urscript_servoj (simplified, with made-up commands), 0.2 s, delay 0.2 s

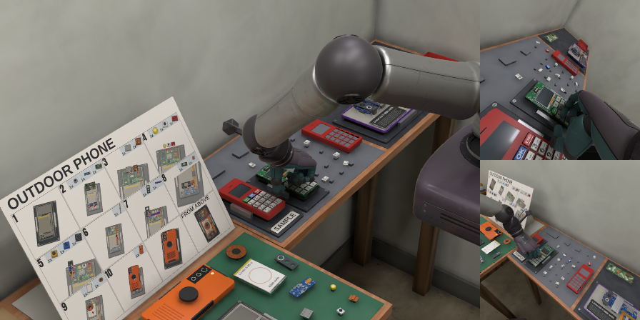R joints -62 67 -45 101 16 43 109, 458 94 28, 1 2 -100, 1 -100 -2, 7, tips 18 30 106, 18 62 103, 7 44 74, -10 40 66, -21 39 59. Torso joints 759. Base. Camera -335 1189 1071, 52 -62 -58, -77 -63 -2
servoj([-1.0833, 1.1714, -0.7799, 1.7631, 0.2724, 0.7493, 1.8999])
rq_move(236)
set_thumb([0.018, 0.030, 0.106])
set_index([0.018, 0.062, 0.103])
set_middle([0.007, 0.044, 0.074])
set_ring([-0.010, 0.040, 0.066])
set_little([-0.021, 0.039, 0.059])
set_torso([0.759])
set_base([0.000, 0.000, 0.0000])

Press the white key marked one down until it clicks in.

servoj([-1.0722, 1.1921, -0.7582, 1.7476, 0.2859, 0.7366, 1.8990])
rq_move(231)
set_thumb([0.018, 0.031, 0.106])
set_index([0.017, 0.065, 0.112])
set_middle([0.007, 0.044, 0.075])
set_torso([0.757])
set_base([0.000, 0.000, 0.0004])
